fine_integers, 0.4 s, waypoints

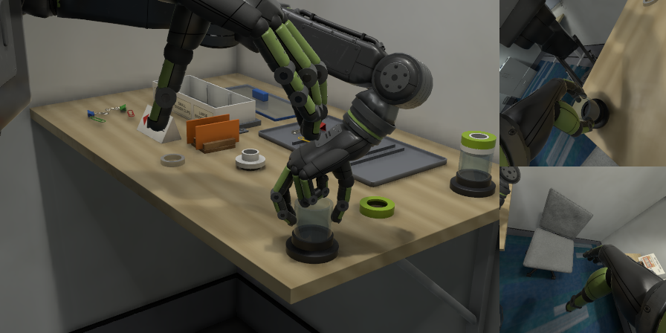R 397 -292 316, 0 0 -100, 100 0 0, 96, tips 15 -12 123, 21 106 124, 4 106 125, -13 107 122, -28 104 102. L 498 72 59, 0 0 -100, 100 1 0, 48, tips 16 -16 124, 24 -79 125, 6 -79 125, -10 -43 56, -22 -42 51. Base. Camera 416 -818 481, -1 93 -37, 100 1 0
39735,-29216,31572,-22226,-22193,-20,9600,1494,-1202,12307,2111,10564,12424,395,10632,12533,-1255,10667,12163,-2815,10435,10223,49757,7156,5931,-22105,-22312,-8,4773,1605,-1619,12394,2416,-7905,12505,616,-7879,12458,-1037,-4283,5588,-2189,-4156,5082,0,0,0

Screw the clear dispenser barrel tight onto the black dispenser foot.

39795,-29091,31578,-22230,-22211,-16,9600,1492,-1200,12307,2113,10562,12425,393,10631,12533,-1256,10666,12164,-2815,10434,10224,49707,7190,5864,-22191,-22153,-57,6630,1515,-614,12398,2426,-8773,12516,614,-8867,12464,-1037,-4183,5788,-2139,-4134,5105,-19,13,0
